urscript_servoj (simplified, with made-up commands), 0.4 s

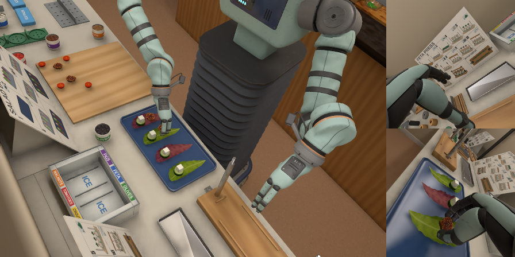R joints 70 35 -101 97 42 -35 64, 410 -7 47, 0 0 -100, 56 83 0, 26, tips 13 21 104, 18 59 105, 3 60 105. L joints 34 27 24 102 73 -132 41, 506 403 286, 0 0 -100, -100 0 0, 81, tips 13 10 103, 18 -89 104, 3 -90 105. Torso joints 343. Base. Camera 963 445 908, -55 -34 -76, -68 71 17
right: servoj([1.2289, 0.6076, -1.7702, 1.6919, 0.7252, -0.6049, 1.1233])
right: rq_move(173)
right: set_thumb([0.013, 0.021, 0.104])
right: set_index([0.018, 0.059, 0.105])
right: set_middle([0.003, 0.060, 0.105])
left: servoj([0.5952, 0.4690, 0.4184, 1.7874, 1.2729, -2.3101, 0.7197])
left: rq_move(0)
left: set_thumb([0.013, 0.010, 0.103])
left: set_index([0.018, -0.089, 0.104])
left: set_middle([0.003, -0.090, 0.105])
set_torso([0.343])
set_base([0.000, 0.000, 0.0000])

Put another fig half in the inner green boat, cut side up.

right: servoj([1.1812, 0.5818, -1.7669, 1.6349, 0.6862, -0.5763, 1.1065])
right: rq_move(219)
right: set_thumb([0.013, 0.027, 0.103])
right: set_index([0.018, 0.055, 0.104])
right: set_middle([0.003, 0.057, 0.104])
